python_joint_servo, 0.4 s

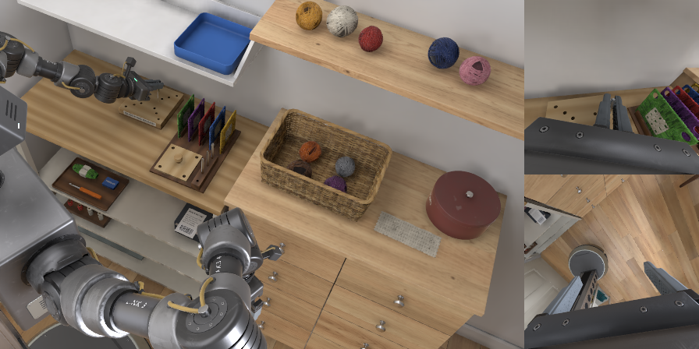R joints -13 127 16 140 -61 22 156, 327 -413 338, 0 0 -100, 0 -100 0, 110. L joints 68 53 -103 85 9 -33 -86, 718 403 135, 90 0 -44, 0 -100 1, 7. Torso joints 853. Base. Camera -32 -734 1415, 47 39 -79, 72 -68 9
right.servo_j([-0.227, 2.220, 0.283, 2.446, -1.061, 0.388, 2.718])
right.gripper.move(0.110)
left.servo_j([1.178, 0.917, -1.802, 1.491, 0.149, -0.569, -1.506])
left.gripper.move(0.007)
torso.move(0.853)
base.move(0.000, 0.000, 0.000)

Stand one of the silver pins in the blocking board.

right.servo_j([-0.226, 2.220, 0.283, 2.447, -1.061, 0.388, 2.718])
left.servo_j([1.178, 0.816, -1.778, 1.247, 0.102, -0.431, -1.477])
left.gripper.move(0.000)
